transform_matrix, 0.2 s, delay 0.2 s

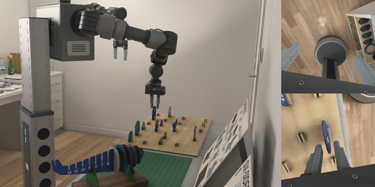R 506 -208 83, 0 0 -100, -58 81 0, 24. L 501 168 333, 0 0 -100, 0 -100 0, 110. Base. Camera -604 -1583 515, 58 79 -20, 81 -59 3
right matrix: -0.813 -0.583 0.001 0.506 -0.583 0.813 -0.004 -0.208 0.002 -0.003 -1.000 0.083; gripper: 0.024
left matrix: 1.000 0.000 -0.001 0.501 0.000 -1.000 0.000 0.168 -0.001 0.000 -1.000 0.333; gripper: 0.110
base: 0.000 0.000 0.000

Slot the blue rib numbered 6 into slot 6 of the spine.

right matrix: -0.813 -0.583 0.002 0.506 -0.583 0.813 -0.003 -0.208 0.000 -0.004 -1.000 0.079; gripper: 0.000
left matrix: 1.000 0.000 0.000 0.501 0.000 -1.000 0.000 0.168 0.000 0.000 -1.000 0.333
